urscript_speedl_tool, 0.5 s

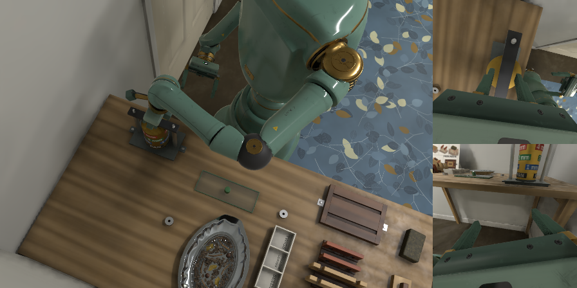R 6 1315 780, -20 13 -97, -95 -26 16, 110. L -132 1118 553, -23 97 9, 37 0 93, 44. Base. Camera 2083, 5 92 39, 100 -6 0

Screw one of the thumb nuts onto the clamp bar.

speedl(in_tool([0.000, 0.000, 0.000, 0.00, 0.00, 0.00]), a=5) # right
rq_move(0) # right
speedl(in_tool([-0.017, -0.061, -0.085, 0.10, -0.05, -0.46]), a=5) # left
rq_move(153) # left
set_base([0.000, 0.000, 0.000])
